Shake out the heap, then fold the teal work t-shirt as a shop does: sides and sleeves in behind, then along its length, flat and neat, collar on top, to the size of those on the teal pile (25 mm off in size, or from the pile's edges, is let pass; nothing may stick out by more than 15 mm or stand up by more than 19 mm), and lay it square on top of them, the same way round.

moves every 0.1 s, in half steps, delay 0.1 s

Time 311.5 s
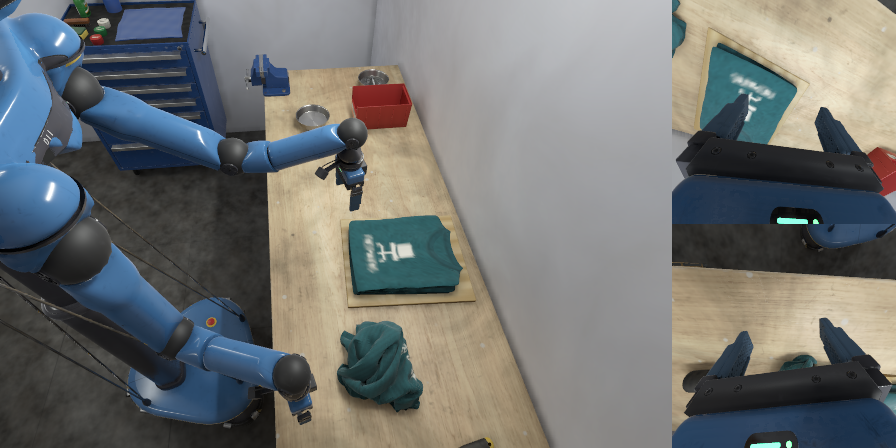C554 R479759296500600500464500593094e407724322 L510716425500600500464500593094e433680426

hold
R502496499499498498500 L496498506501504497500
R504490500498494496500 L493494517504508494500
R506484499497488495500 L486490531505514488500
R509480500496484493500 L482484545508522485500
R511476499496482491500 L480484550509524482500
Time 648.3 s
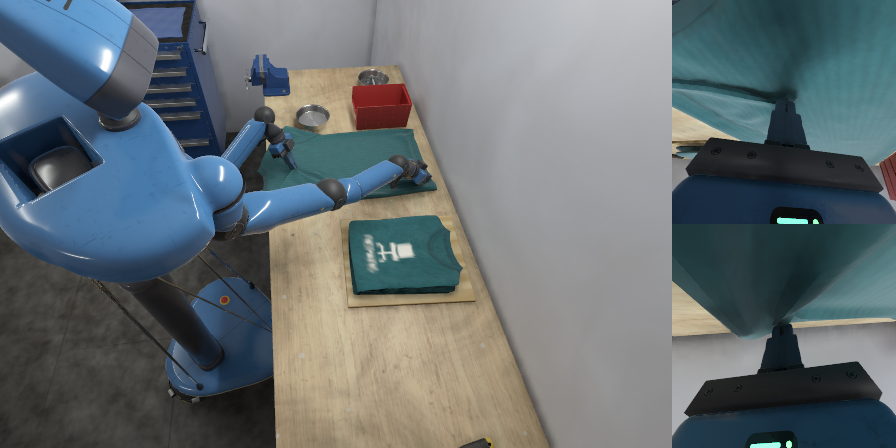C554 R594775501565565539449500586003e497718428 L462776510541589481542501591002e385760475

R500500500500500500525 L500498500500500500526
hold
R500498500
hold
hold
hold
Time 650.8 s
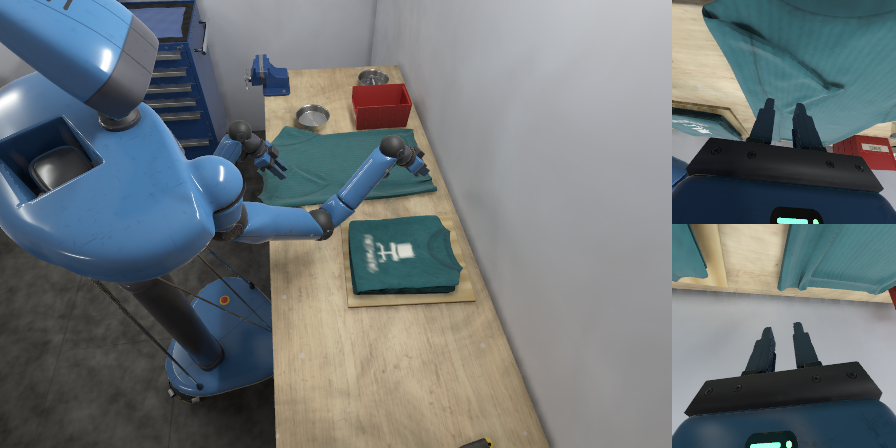C554 R577738474559573534449500586028e489739415 L455760486554584501498500600028e372766458

R497498495499500503500
L501500502500500500500
hold
hold
B503504500
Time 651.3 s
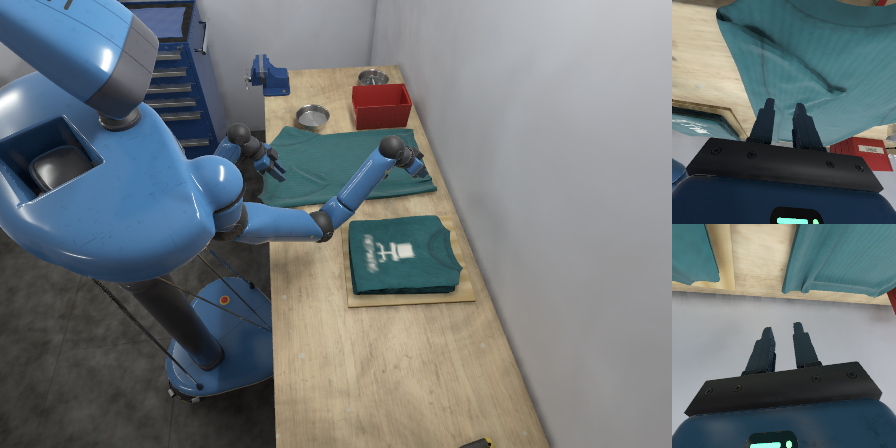C554 R575737471557575534449500586028e489739414 L454760485553584503495500600028e371766457

B507510499
B512517499
B517524499
B523531498
B526536497
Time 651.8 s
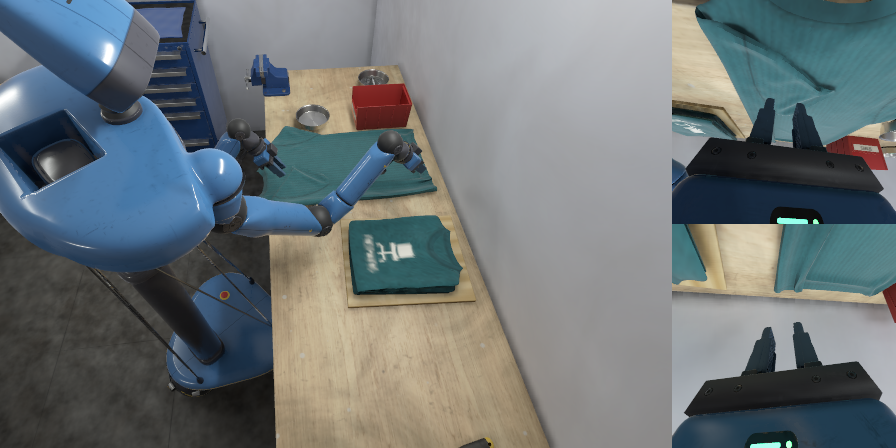C554 R574736479557574534449500586028e487739422 L453760492553584503495499600028e370766466

B529540497
B531544497
B534547497
R499500503 B535548497
B535548497
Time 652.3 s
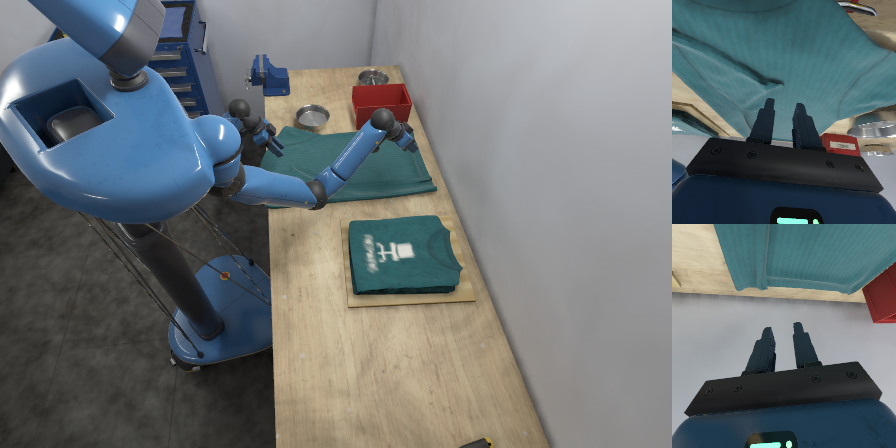C554 R570736505558574533450500587028e483739448 L450760519554584502497500600028e366766494

L500500500 B534548496
B533546496
B531543497
B528539498
B525534498
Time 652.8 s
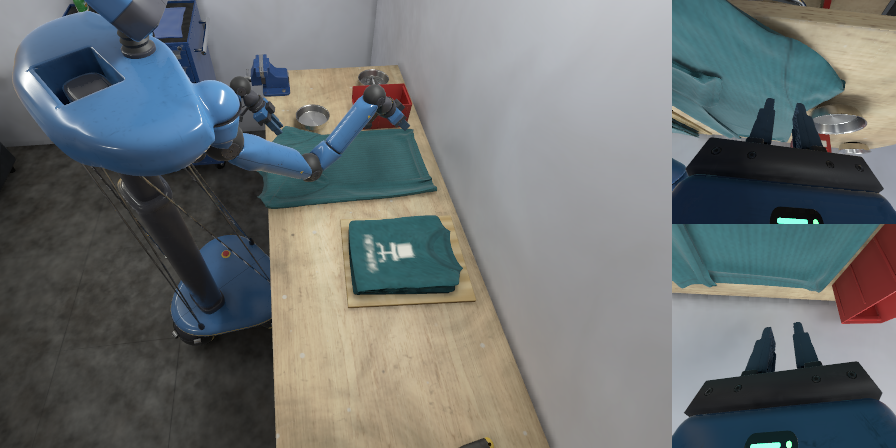C554 R566737534558575532451500587028e478739478 L446760550554584501498500600028e362766525

B521529498
B516523498
B511516499
B507508500
hold
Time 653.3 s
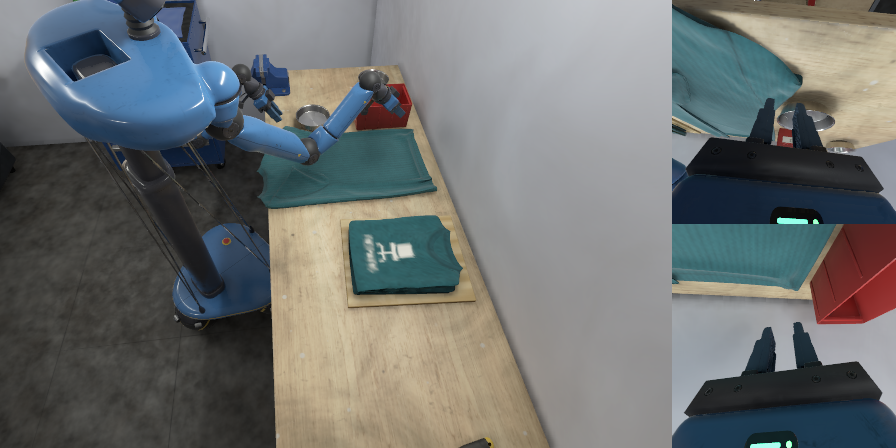C554 R564737551559575532452500588028e476739496 L444761568554584501499500600028e360766543

hold
hold
hold
hold
hold
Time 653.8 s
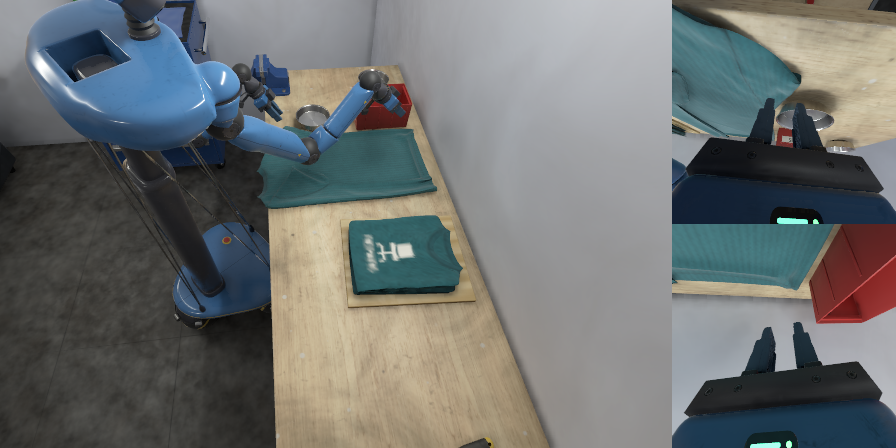C554 R565737551558575532452500588028e476739496 L444760568554584501499500600028e360766544

R500508500e500510500 L500508500e500510500
R501524497e500524500 L501524497e500524500
R501534497e500536500 L499534498e500536500
R500532500e500534500 L500532500e503534501
R499520503e500522500 L501520502e503524501
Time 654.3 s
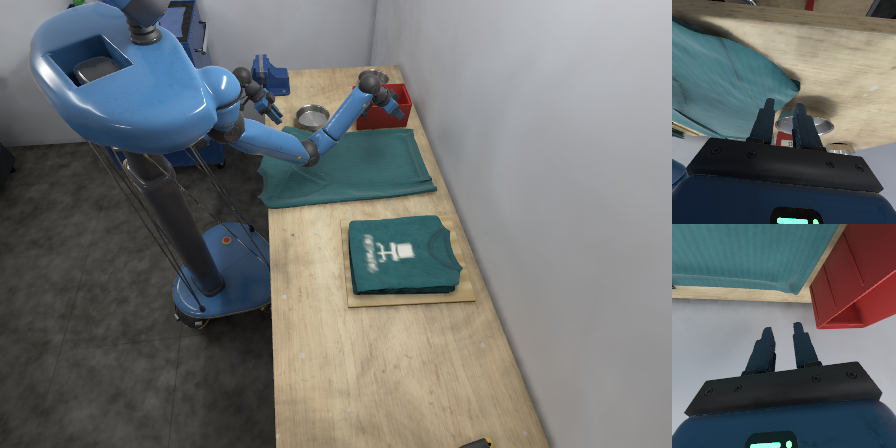C554 R564741551558575532452500588028e476744496 L444765568554584501498500600028e360771544

hold
R499500498
hold
hold
hold
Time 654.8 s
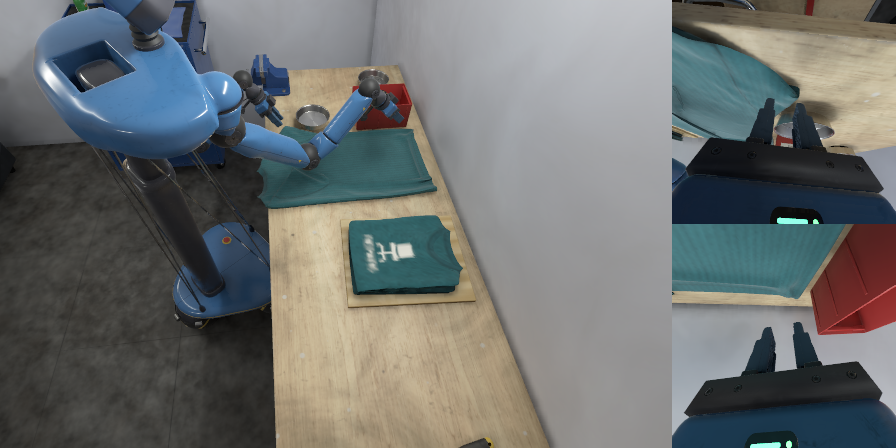C554 R564744551559575532452500588028e476747496 L444768568554584501498500600028e360774544

R507510505500494500500 L501502502
R515520513502486499500 L502502504499500503500
R524532517503478496500 L504500505
R529542524503472496500 L507500505500498504503
R531546527503470496500 L507502505501498506500
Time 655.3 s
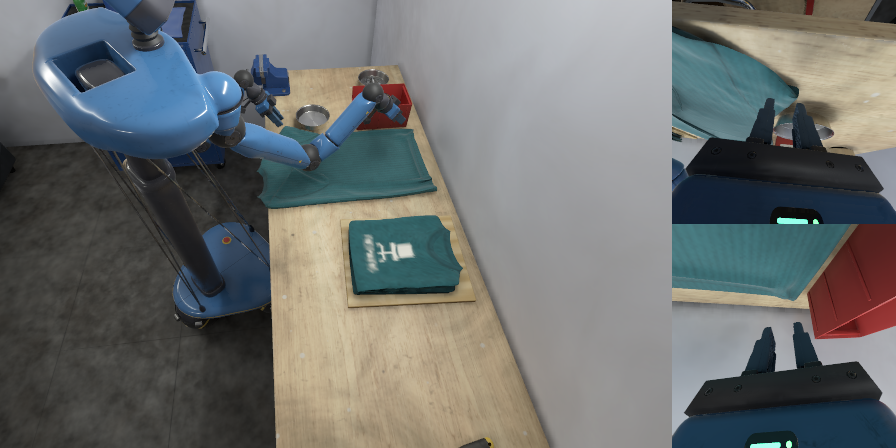C554 R568748554556574538443500582028e477747495 L445768569553585501499500600028e361773545

R530546530503470496500 L507502505
R528546531503474496500 L507504505500502504500
R529546532502478499500 L504504505500502504500
R531546536502482499500 L504504505500502504500
R529544537502484499500 L506506504501504506500
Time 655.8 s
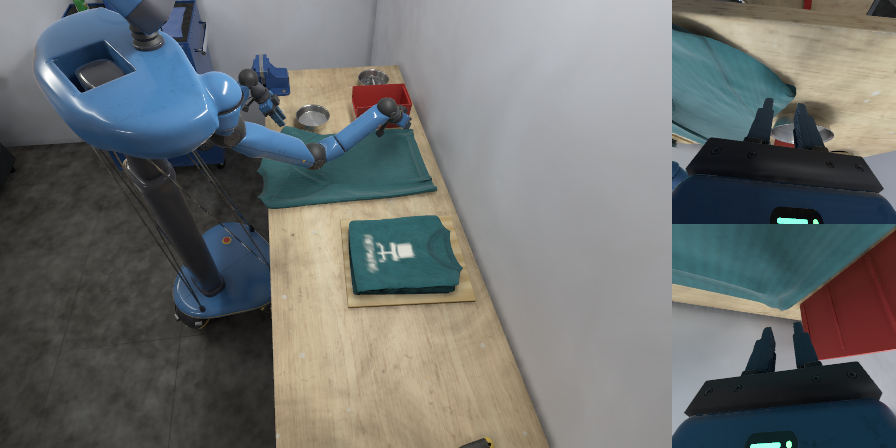C554 R576761562546572553424500565028e482742494 L446769571549587501499500600031e365773546

R522536532502486499500 L506506504
R516524523502490499500 L504504503499502503500
R508512512
R501502502499498498500
hold
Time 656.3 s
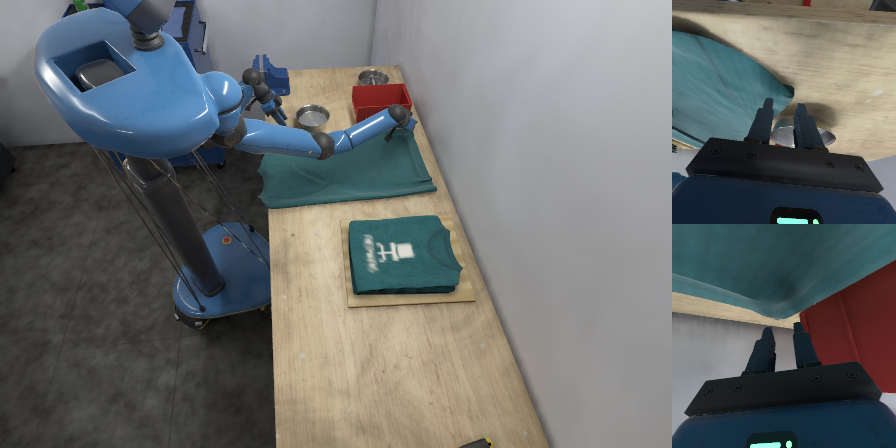C554 R582770569540571558418500557028e488734497 L448770571546589499501500600031e368772547

hold
R503504505 L504504500501504502500
R506510508 L509508500501506502500
R511514513 L511514499501510502500
R513518514 L513520498499514503500
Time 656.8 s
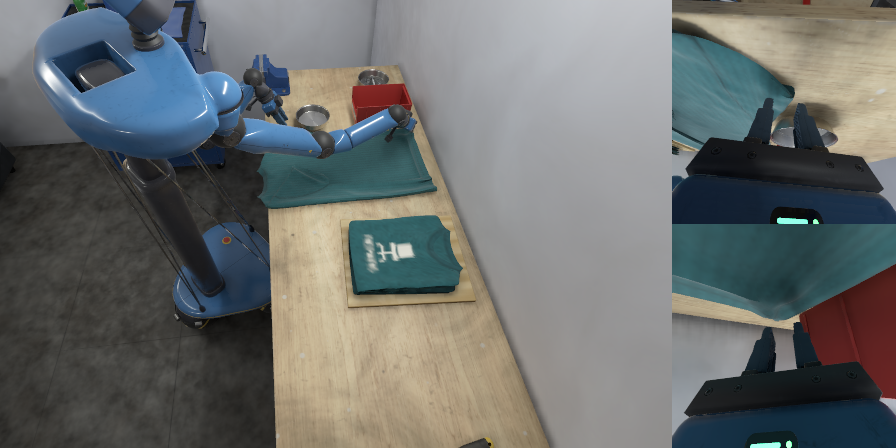C554 R582771570540571558418500557028e489732497 L449771571545589499503500600031e368772548

R513518514 L512522497499514503500
R511520513 L507522496501512502500
R509516509 L504520498501510502500
R505510506501500502497 L502514499501506502500
R504504503500500500496 L501506497
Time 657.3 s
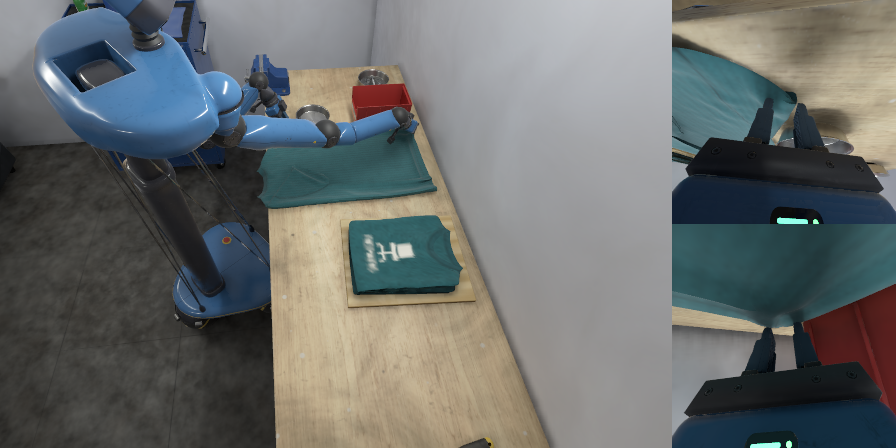C554 R586776574540571558418500557028e493722501 L451777571542590494515500599031e368772548

R502500499500500500509 L499502498
hold
hold
L500500500
hold
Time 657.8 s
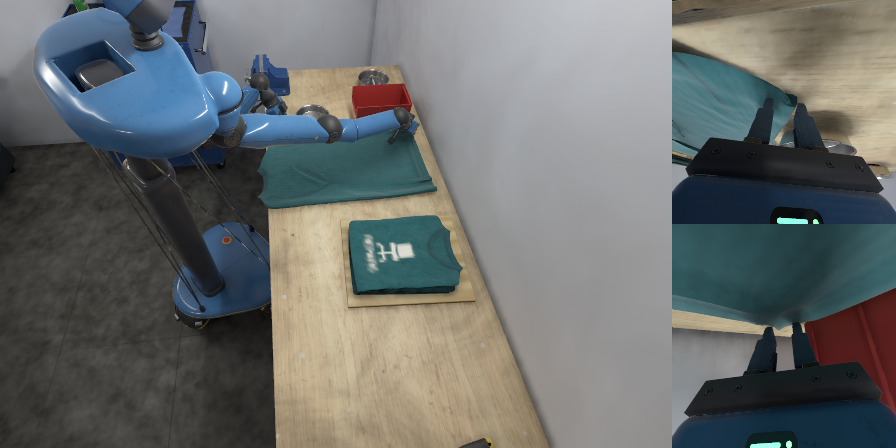C554 R586777574540571558417500556027e495718501 L451778571542591494516500599031e368772548

hold
R498500501
R492500497
R488502495 L500502500
R492504497
R497502499502500499490 L499500498500502500490
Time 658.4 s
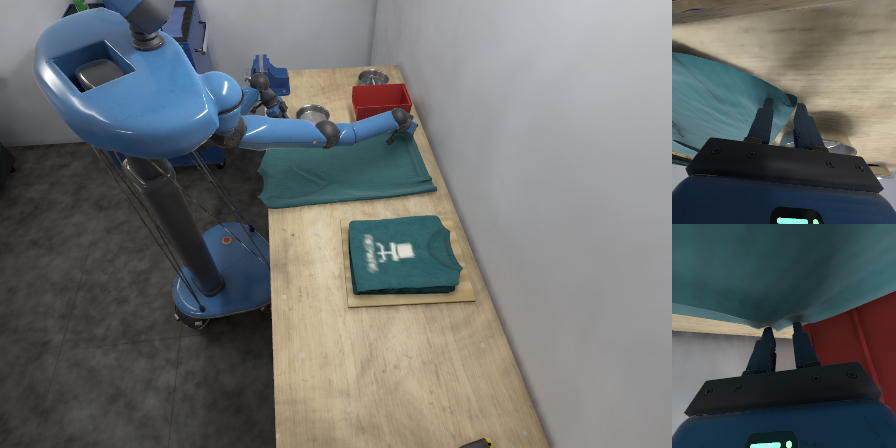C554 R585778574540571558417500556027e493724500 L451778571542591494516500599031e368772548

hold
R500502500 L498500501
R500502500
R500502500
R500504500
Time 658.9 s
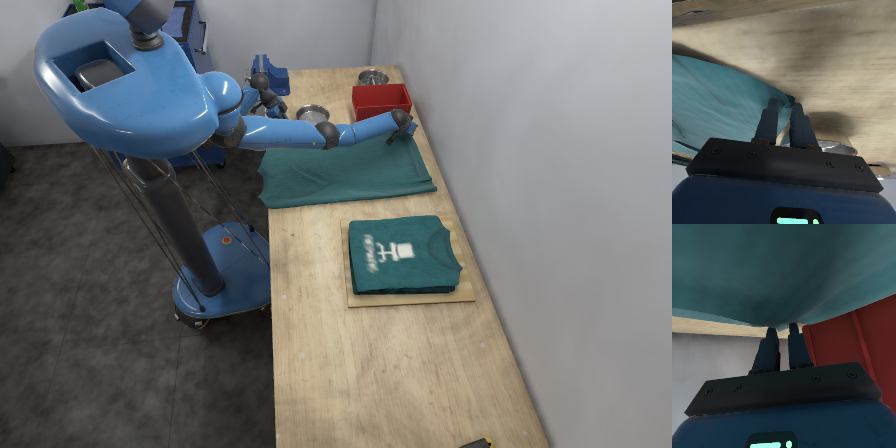C554 R585778574540570559417500556017e492725500 L451778571542591493517500599021e368772548

L500502500
hold
hold
hold
L500502500
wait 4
L500502500
hold
hold
R500506500
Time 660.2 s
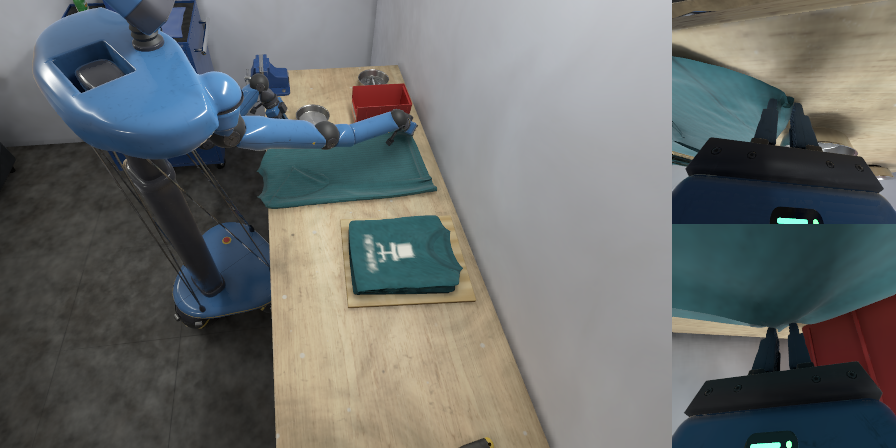C554 R585778574540570559417500556017e492724500 L451779571542591493517500599021e368772547

hold
R498504501498500501500
hold
L501504502
hold
L500502500
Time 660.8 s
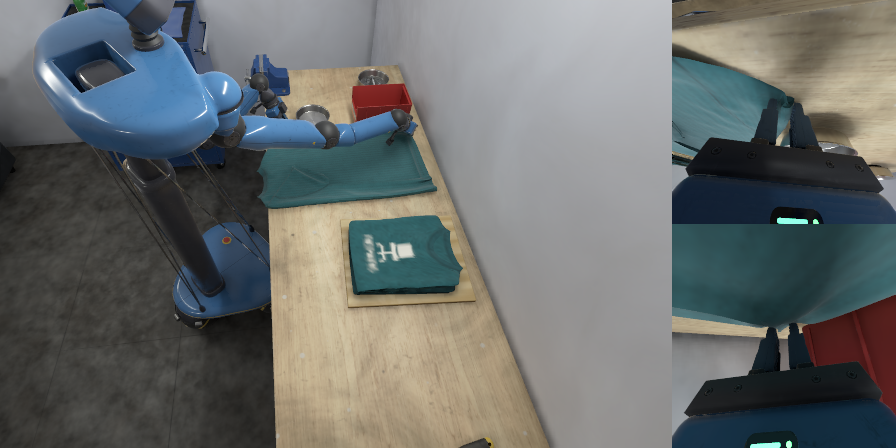C554 R585778574540571558418500557017e492724500 L451779571542591493517500599021e367772547

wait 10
R500506500
hold
R498504501
L503502501
hold
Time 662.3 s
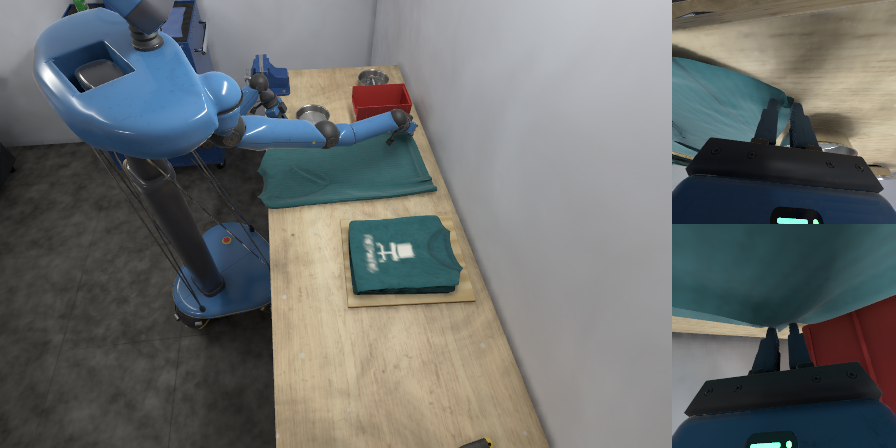C554 R585778574540571558418500557017e493724500 L451779571542591493517500599021e367772547

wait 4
L500504500
hold
L501502502
R500506500
hold
hold
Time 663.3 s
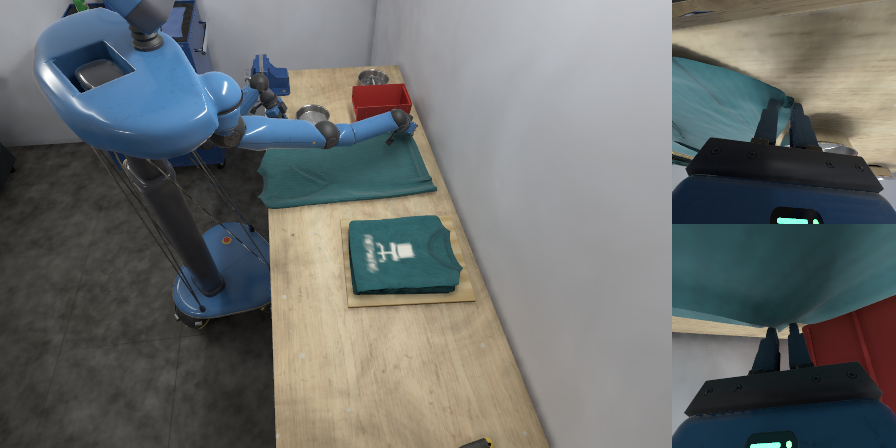C554 R585778574540571558418500557017e493724500 L451779571542591493517500599021e368772548

R500504500500500500493 L502504499500500500490
L501504497
R498504501499500503492 L499504494501500502490
L499504489
R500504500500500500500 L499502489
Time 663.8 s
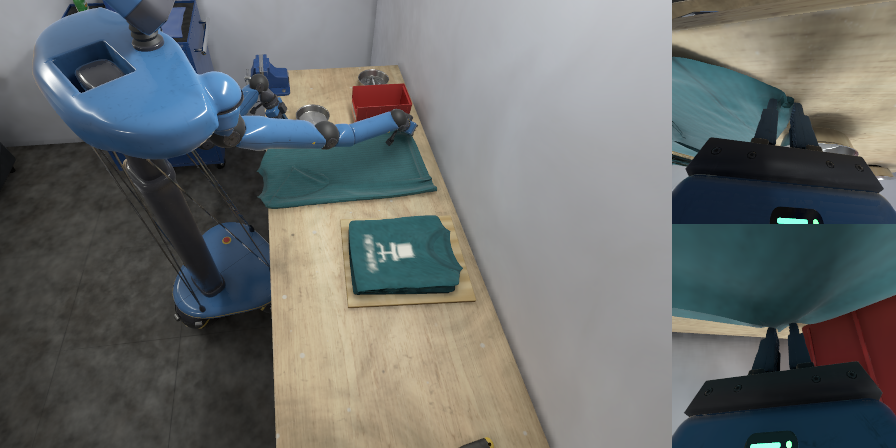C554 R585778574540571558418500557016e492724500 L451779570542591493517500599020e367772547

R500504500500500500495 L500502491500500500494
L498504492500500500494
hold
hold
hold
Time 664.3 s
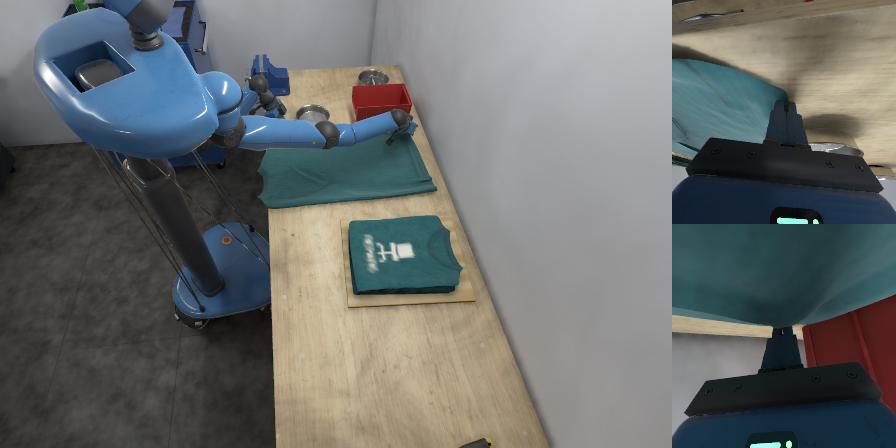C554 R585778574540570559418500557002e492724500 L451779568542591494517499599004e367772546

R500504500 L502496490498496496500
R502502499 L503486483496494493500
R503498496498502501500 L506476475494492487500
R503496496 L507468468495490485500
R505492496500504500500 L506464466494488483500
